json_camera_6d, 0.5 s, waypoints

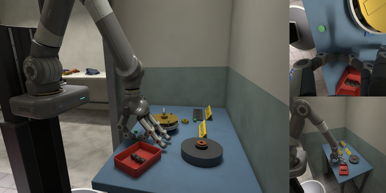R -31 169 717, 7 97 25, 92 3 -40, 7, tips 0 -18 158, 30 119 162, 0 12 160, -30 120 161. Base. Camera 361, -4 -96 -26
{"arm": {"position": [-0.031, 0.169, 0.717], "rotation": [0.395, -0.255, 0.883, 0.916, 0.031, -0.401], "gripper": 0.007, "thumb": [0.000, -0.018, 0.158], "index": [0.030, 0.119, 0.162], "middle": [0.000, 0.012, 0.160], "ring": [-0.030, 0.120, 0.161]}, "base": [0.000, 0.000, 0.000]}

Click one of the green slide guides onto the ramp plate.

{"arm": {"position": [-0.016, 0.134, 0.713], "rotation": [0.364, -0.258, 0.895, 0.929, 0.036, -0.368], "gripper": 0.000, "thumb": [0.000, -0.014, 0.157], "index": [0.030, 0.119, 0.161], "middle": [0.000, 0.006, 0.157], "ring": [-0.030, 0.120, 0.161]}, "base": [0.000, 0.000, 0.000]}
